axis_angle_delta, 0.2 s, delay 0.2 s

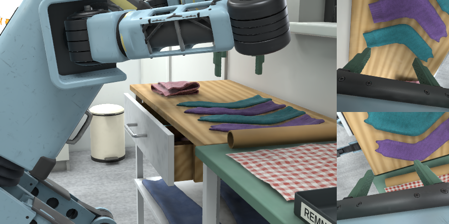R 431 -175 932, 2 4 -100, 100 -7 2, 90. L 569 142 938, 0 -11 -99, -100 -7 0, 94. Base. Camera -18 -1200 1085, 25 94 -22, 97 -26 0

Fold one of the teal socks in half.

right position: -2.0 7.8 -5.5; rotation: -0.15 -0.27 -0.95 14.2; gripper: 6.4
left position: 3.6 -7.4 -3.9; rotation: -0.07 -0.04 1.00 14.0; gripper: 7.2
base: 0.0 0.0 0.0
